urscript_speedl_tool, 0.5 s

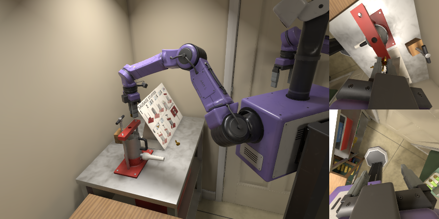R 552 344 939, 0 100 0, 94 0 34, 94. L -183 461 919, 0 100 0, -56 0 83, 17. Base. Camera 722, -3 43 90, 100 6 0

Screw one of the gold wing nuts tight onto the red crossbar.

speedl(in_tool([0.000, 0.000, 0.000, 0.00, 0.00, 0.00]), a=5) # right
rq_move(0) # right
speedl(in_tool([0.001, 0.001, -0.001, 0.00, 0.00, 0.00]), a=5) # left
rq_move(254) # left
set_base([0.000, 0.000, 0.000])
